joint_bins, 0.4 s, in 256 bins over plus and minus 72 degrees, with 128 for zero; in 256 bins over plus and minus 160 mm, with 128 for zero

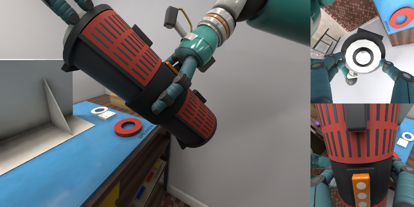R joints 57 52 -35 114 -84 72 -118, 412 -48 1007, 0 69 -72, 100 0 -1, 104, tips 0 -61 146, 12 60 147, -12 60 147. L joints 71 60 -35 111 112 -74 -100, 413 60 1122, -1 -71 -70, 97 18 -19, 81, tips 0 48 146, 12 -51 147, -12 -50 147. Torso joints 483. Base. Head -9 23. Camera 200 -15 1074, 91 -15 -39, -16 -99 0

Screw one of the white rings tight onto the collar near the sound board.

128 128 128 128 128 128 128 180 128 128 128 128 128 128 128 128 128 125 124 134 128 124 124 86 118 128 128 128 128 128 128 128 128 128 128 128 128 128 128 128
